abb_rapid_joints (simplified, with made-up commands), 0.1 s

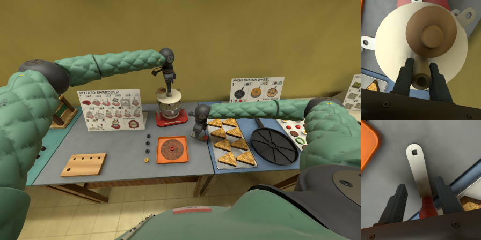R joints 63 59 -90 123 -115 78 21, 585 -262 59, 0 0 -100, 71 -71 0, 45. L joints 91 13 -96 81 -89 84 -22, 842 -118 271, 0 0 -100, 100 0 0, 24. Torso joints 781. Base. Head -14 47. Camera 143 -24 738, 65 -16 -74, -24 -97 0
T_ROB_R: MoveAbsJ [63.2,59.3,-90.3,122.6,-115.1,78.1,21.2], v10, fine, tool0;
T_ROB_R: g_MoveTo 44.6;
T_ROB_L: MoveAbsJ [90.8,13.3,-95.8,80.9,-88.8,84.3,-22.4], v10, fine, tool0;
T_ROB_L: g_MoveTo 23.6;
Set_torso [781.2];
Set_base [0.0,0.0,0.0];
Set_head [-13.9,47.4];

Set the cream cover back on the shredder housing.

T_ROB_L: MoveAbsJ [89.2,13.1,-96.7,80.5,-90.2,82.9,-22.4], v200, fine, tool0;
T_ROB_L: g_MoveTo 0.0;
